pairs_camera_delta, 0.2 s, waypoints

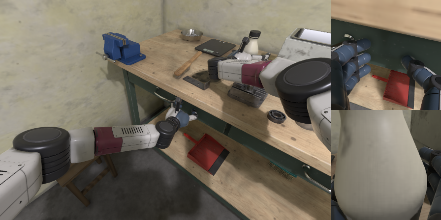R 381 -237 704, 81 -36 47, 59 55 -59, 94, tips 0 -57 145, 23 55 146, 0 55 147, -23 55 147. L 95 -5 730, 44 -37 82, 89 31 -33, 46, tips 0 33 145, 23 -31 147, 0 -31 146, -23 -31 146. Camera 1283, 0 -74 -67

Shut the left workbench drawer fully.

R: position x=+0 y=+0 z=+0 grip=+1 thumb thumb_x=+0 thumb_y=+0 thumb_z=+0 index index_x=+0 index_y=+0 index_z=+0 middle middle_x=+0 middle_y=+1 middle_z=+0 ring ring_x=+0 ring_y=+1 ring_z=+0 | L: position x=+4 y=-3 z=+3 grip=-1 thumb thumb_x=+0 thumb_y=+0 thumb_z=+0 index index_x=+0 index_y=+0 index_z=+0 middle middle_x=+0 middle_y=+0 middle_z=+0 ring ring_x=+0 ring_y=+0 ring_z=+0
